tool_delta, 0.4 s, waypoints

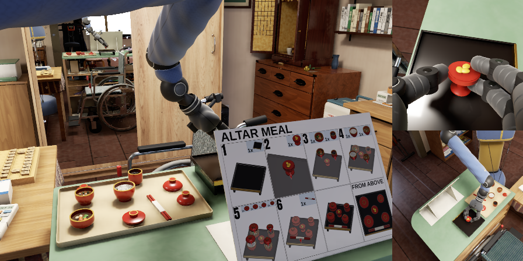R 101 391 995, 61 74 28, 42 -1 -91, 25, tips 0 -23 176, 15 26 178, -15 24 178. Base. Camera 502, 0 33 95, 100 0 0

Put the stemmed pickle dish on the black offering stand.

R498499499501501500485t500504499i500496499m500497499 B500500500
